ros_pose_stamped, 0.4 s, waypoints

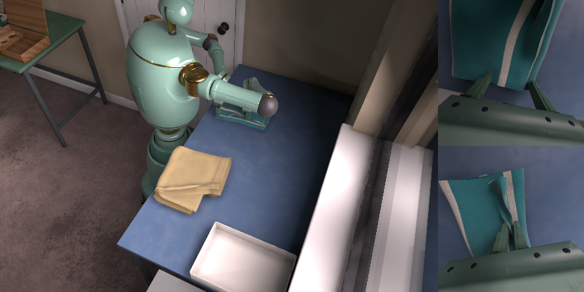R 353 -253 35, -1 1 -100, -77 -64 0, 13. L 262 -124 22, 0 0 -100, -77 -64 0, 80. Base. Camera -404 -1280 1338, 31 55 -77, 87 -49 0
right_pose: {position: {x: 0.3527, y: -0.2527, z: 0.0352}, orientation: {x: -0.906, y: 0.422, z: 0.004, w: 0.002}}
right_gripper: {position: 0.0133}
left_pose: {position: {x: 0.2624, y: -0.1239, z: 0.0223}, orientation: {x: 0.906, y: -0.424, z: -0.001, w: 0.001}}
left_gripper: {position: 0.0796}
base: {forward: 0.0000, left: 0.0000, turn_left: 0.000}

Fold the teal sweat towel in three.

right_pose: {position: {x: 0.3522, y: -0.2530, z: 0.0370}, orientation: {x: -0.907, y: 0.421, z: 0.002, w: -0.002}}
right_gripper: {position: 0.0103}
left_pose: {position: {x: 0.2626, y: -0.1237, z: 0.0214}, orientation: {x: 0.904, y: -0.427, z: 0.003, w: 0.005}}
left_gripper: {position: 0.0797}
base: {forward: 0.0002, left: 0.0001, turn_left: 0.000}
